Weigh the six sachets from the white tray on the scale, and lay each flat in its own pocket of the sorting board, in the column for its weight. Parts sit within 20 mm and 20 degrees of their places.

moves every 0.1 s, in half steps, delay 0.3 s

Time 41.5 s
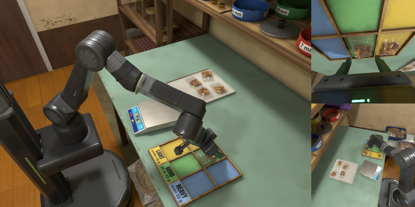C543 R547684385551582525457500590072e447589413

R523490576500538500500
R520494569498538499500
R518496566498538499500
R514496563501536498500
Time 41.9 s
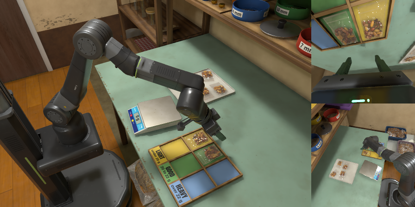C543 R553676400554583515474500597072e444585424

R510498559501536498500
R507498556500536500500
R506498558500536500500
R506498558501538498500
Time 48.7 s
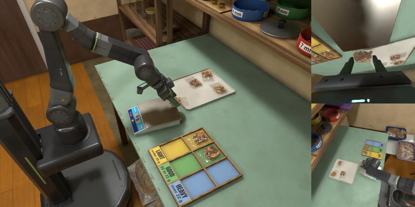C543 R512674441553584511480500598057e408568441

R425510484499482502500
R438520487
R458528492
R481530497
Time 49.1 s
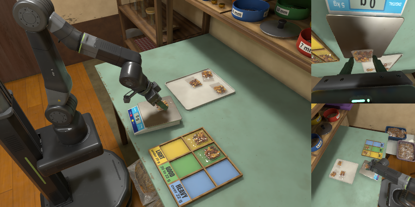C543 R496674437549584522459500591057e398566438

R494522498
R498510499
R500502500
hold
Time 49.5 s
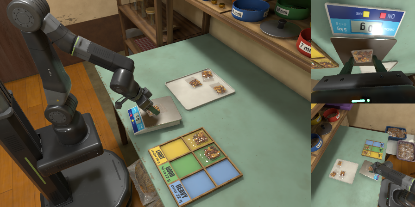C543 R489680436548584523458500591057e394566437

hold
hold
hold
R499500502
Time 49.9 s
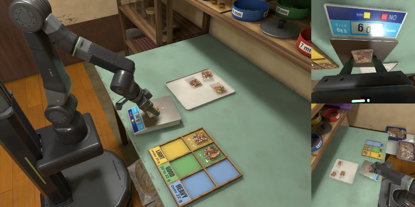C543 R489681436548585523458500591057e395566437

hold
hold
hold
R499500502501500498515
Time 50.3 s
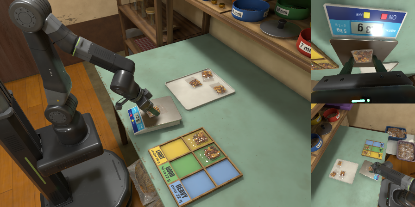C543 R489681436548585523458500591057e395566437

R499500502501500498513
R500498500500500500500
hold
R500500500
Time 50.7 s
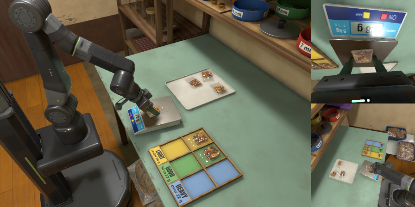C543 R489681436549584523458500591057e395566437

R499504502
hold
hold
R500500500
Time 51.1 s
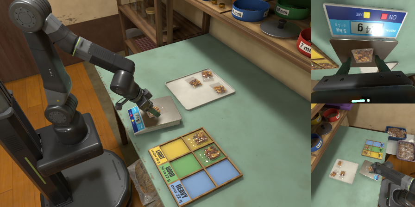C543 R489681436549584523458500591070e395566437

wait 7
R500500500500500500484
hold
hold
hold
hold
hold
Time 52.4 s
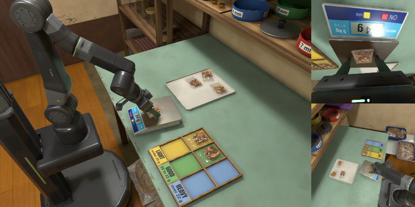C543 R489682436549584523458500591062e396566437

R503488495
R509468486
R525462468
R545472443
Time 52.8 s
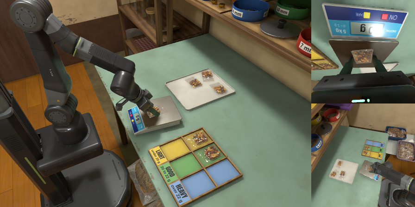C543 R489682436549584523458500591057e396566437

R561486425
R567494419
R566498418499500497500
R564500420
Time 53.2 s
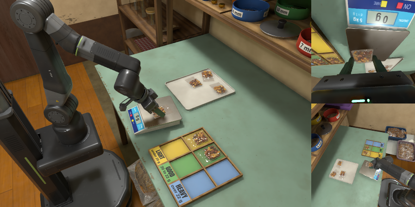C543 R497675426549584523457500590057e397566436

R566500418499500497500
R566500418
R564498420501500498500
R564498420
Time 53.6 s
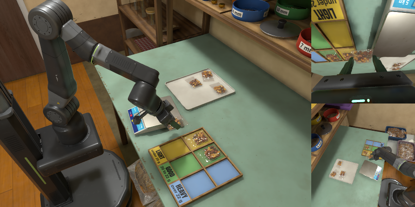C543 R512675408549584524457500590057e413570429

R566498418499502497500
R564498420
R563498419499500497500
R563500419
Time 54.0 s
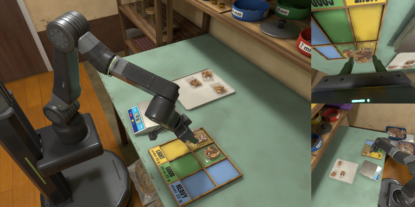C543 R527675390550583524457499590057e428576420

R560510424
R555522435
R541536450
R523546472
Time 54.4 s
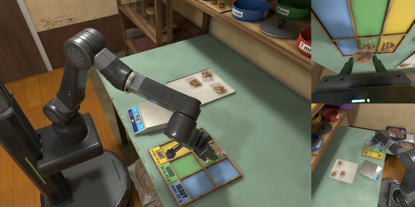C543 R541675371550583524457500590057e441586409

R507544488
R499532497499500497500
R497520501501500498500
R497508501
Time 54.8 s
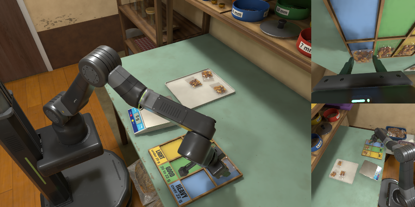C543 R549684362551583524457500590057e451597401

hold
hold
hold
hold
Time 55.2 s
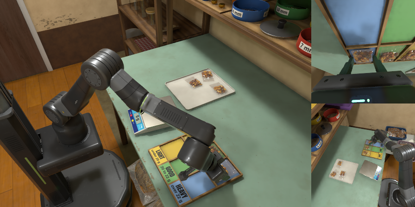C543 R549688362551582525457500590057e453599399

hold
R496496502
hold
R499496502
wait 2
R497498501500500500515
hold
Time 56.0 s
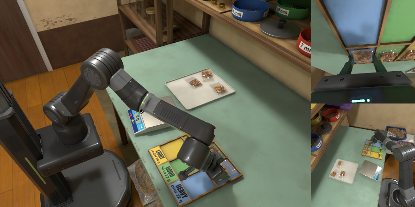C543 R549688362551582525457500590057e452598400

hold
hold
R498484503
R500458507
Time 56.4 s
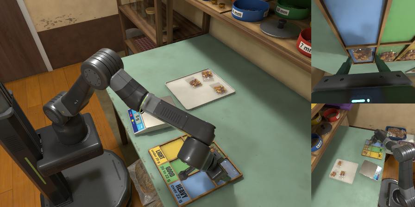C543 R549688362551582525457500590072e452598400

R504442528498502499500
R508446562500506500500
R513460588500512500500
R516476598500520500500
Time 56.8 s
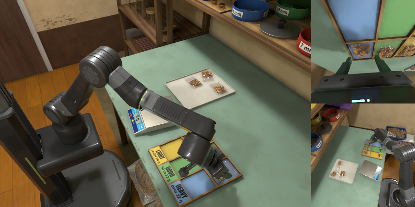C543 R549682363551582524457500590072e451597401

R516488602500528500500
R515496604500532500500
R512496602498534499500
R510496596498536499500
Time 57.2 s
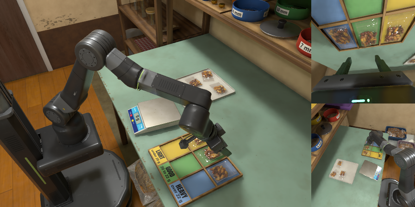C543 R553675382554582518468500595072e447589412

R507498590501536498500
R504498583501534498500
R501498577500532500500
R498498574500530500500
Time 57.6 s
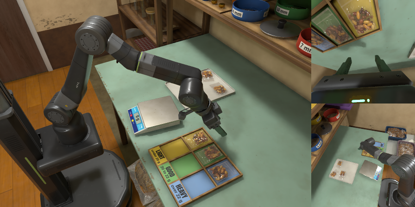C543 R556675404557582503495500600072e444584428

R496498573501532498500
R497498576501534498500
R495498579500536500500
R493498583500536500500
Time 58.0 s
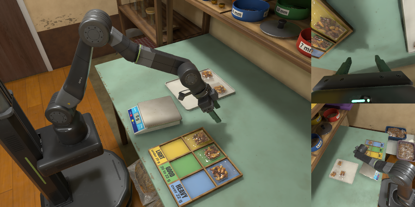C543 R556675421556582489519500598072e443583439

R489498585501536498500
R486500586501538498500
R482498588500538500500
R482498593502536501500
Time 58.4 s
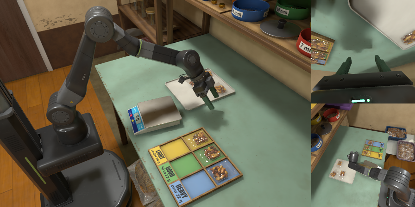C543 R555675440551582474545500590072e444584449

R478498595502536501500
R476500598500536500500
R475500600500534500500
R472500601500532500500
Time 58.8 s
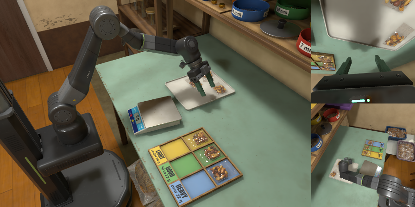C543 R552675460541582461568500573072e446588461

R472502593500526500500
R474504583500520500500
R478508564500512500500
R486514545
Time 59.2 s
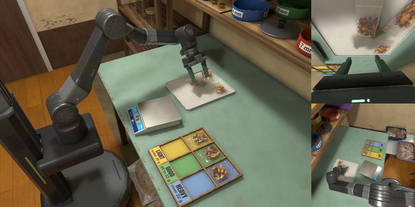C543 R546675482530582452584500554072e449596475

R493512526
R495504511
R497500501
hold
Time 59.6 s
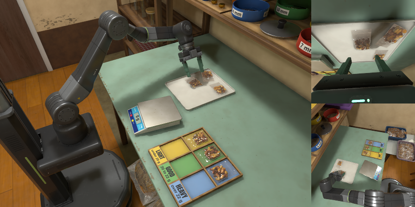C543 R542678495527582449588500547072e449601484

hold
hold
R499500497
R500500496
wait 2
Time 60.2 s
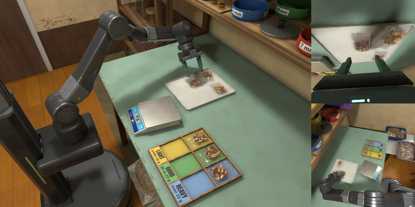C543 R542678496527582450588500547072e449602485

hold
R502516489500502500497
R505534484
R504544486500502500500
R500542493501502498500
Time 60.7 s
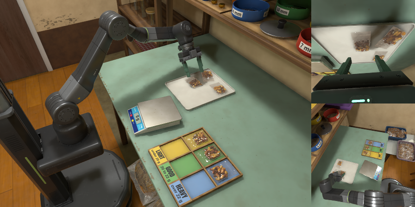C543 R542678496527582450588500547072e449602485

R498534496
R498524499
R498512499
hold
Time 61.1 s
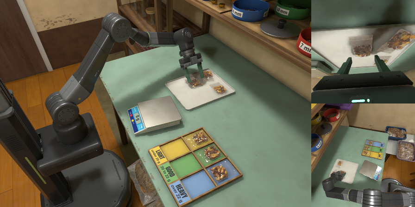C543 R543687493526582449589500545069e452604485

hold
hold
hold
R500498500500500500485
hold
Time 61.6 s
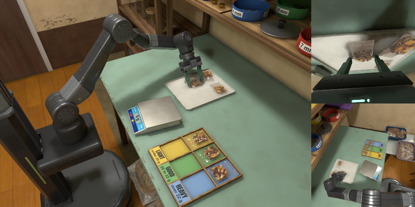C543 R543691493526582449589500546069e453606486

hold
hold
hold
hold
R497484498
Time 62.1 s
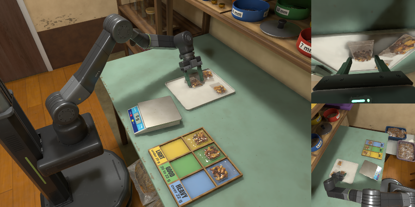C543 R543691493526582449589500546059e453606486

R497458498
R493436484500494500500
R486426458500484500500
R479436432502476501500
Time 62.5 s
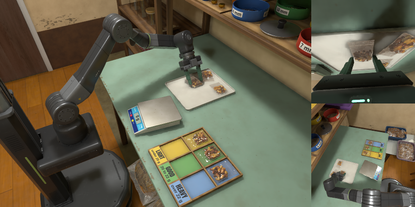C543 R543688493526582449589500546057e452605485

R472462414502468501500
R469484410500464500500
R468494416500464500500
R466498422500464500500
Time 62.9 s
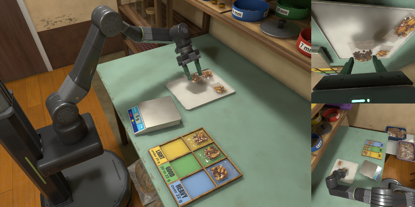C543 R540675482533583454582500558057e445593477

R466498427500462500500
R464498430500462500500
R462498433500464500500
R458498436500464500500
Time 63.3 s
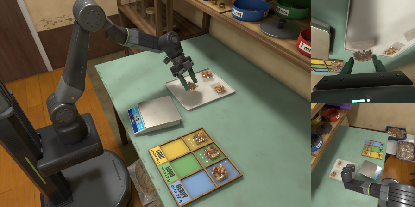C543 R533674464544583465562500579057e433581462

R457498437500464500500
R454498438499464502500
R450498440499464502500
R450498445500466500500
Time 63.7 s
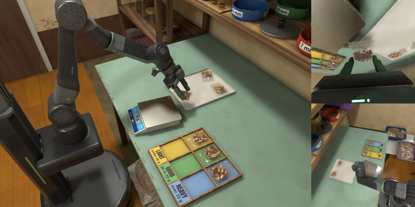C543 R524674449553583480537500593057e422573451

R451498450500470500500
R453498454499474502500
R454500457499476502500
R451500457499478502500
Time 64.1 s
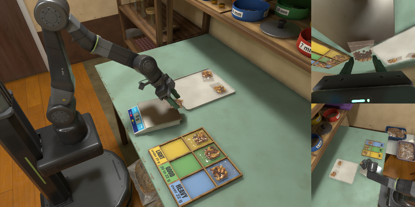C543 R514674437556583494511500599057e410569442

R445500456499478502500
R439500454500482500500
R434504451500490500500
R438512452499494502500
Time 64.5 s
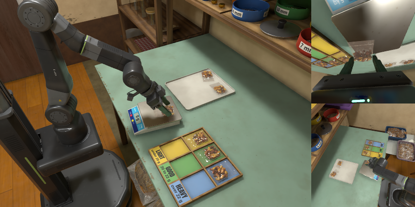C543 R503674427556583504493500600057e401567438

R447522460
R467528474
R483530489
R495524497
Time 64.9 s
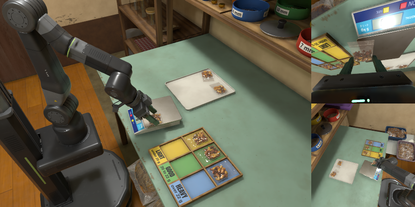C543 R490675416555583509485500599057e392566436

hold
hold
hold
hold
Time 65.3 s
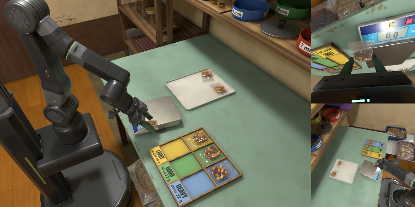C543 R486681414555583509485500599057e394566435

hold
R501500503
hold
R501500503
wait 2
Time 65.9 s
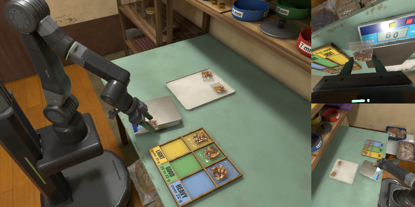C543 R486681414555583509485500599057e394566435

R502490515500496500500
R505480534500490500500
R507484549498480499500
R508492555500474500500
R510498556501474498500
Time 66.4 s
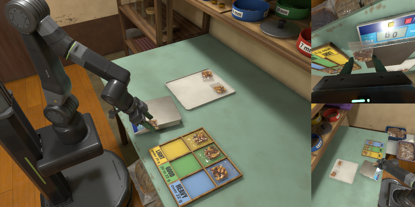C543 R487680415555583509484500599057e393566435

R509500553501476498500
R508502548500482500500
R507506542500486500500
R502512530
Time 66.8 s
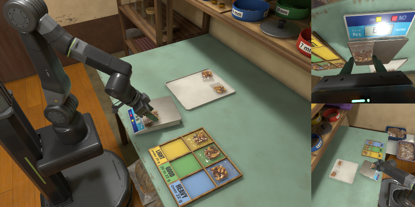C543 R489678427553583518467500594057e392566436

R502514515
R500508507
R499502502
hold
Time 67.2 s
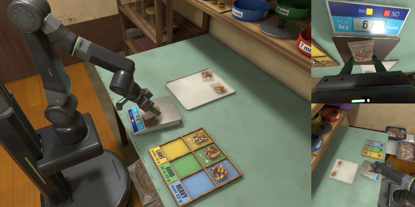C543 R490680436551583523457501590057e395566437

hold
R500500500500500500513
hold
hold
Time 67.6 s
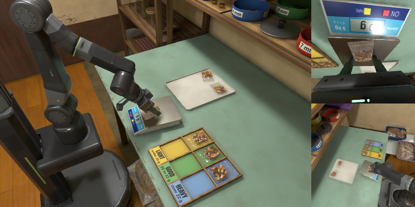C543 R490681436551583524458500591057e396566437

hold
hold
R499502502
hold
R500502500
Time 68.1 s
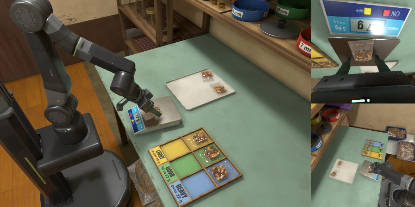C543 R490681436551583524458500591070e396566437

hold
hold
R497500501
hold
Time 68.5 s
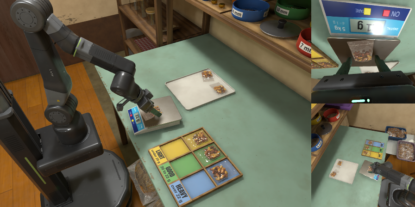C543 R490682436551583524458500591070e397566437

hold
hold
hold
hold
R500498500500500500484
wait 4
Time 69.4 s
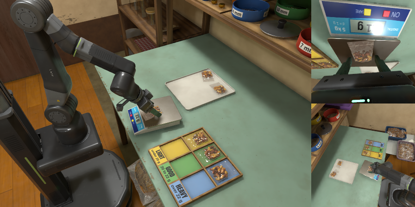C543 R490682436551583524458500591070e397566437

hold
R503490495
R507470485
R518462464
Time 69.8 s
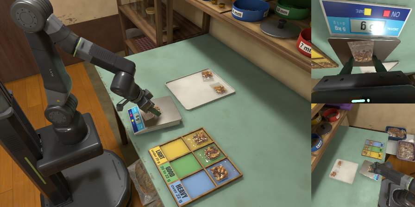C543 R490682436551583524458500591057e397566437

R532472435
R544486414
R549494408
R547498407
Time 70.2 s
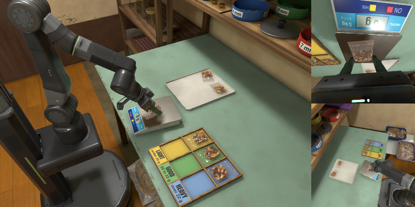C543 R492676432551583524457500591057e395566436

R547500407500500500500
R546500408
R546500408
R546500408
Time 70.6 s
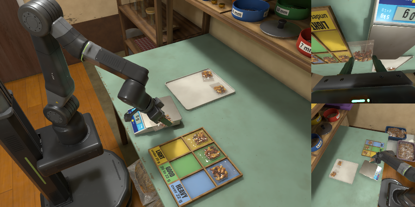C543 R503675412551583524457500590057e407568431

R546502408
R543510413
R538522425
R528536444
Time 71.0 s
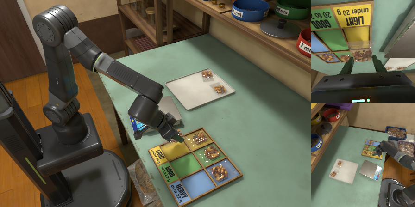C543 R513675391550583524457500590057e420573421

R516546467498500499500
R506544487
R499534497
R497522501
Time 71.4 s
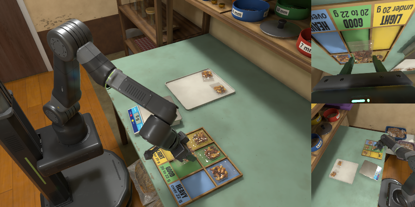C543 R522680374550583524457499590057e431580410

hold
hold
hold
hold
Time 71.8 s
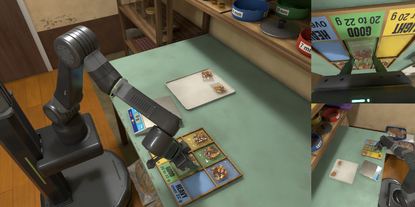C543 R523688373551583524457500590057e436583407

R500498500500500500515
hold
hold
hold
R498494503
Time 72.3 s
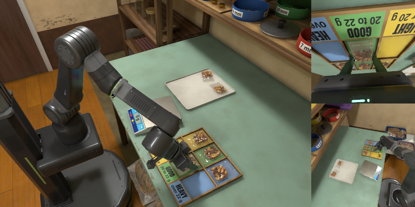C543 R523688373551583524457500590061e436583407

R501472506
R509450513
R529448537500506500500
R549458561500512500500
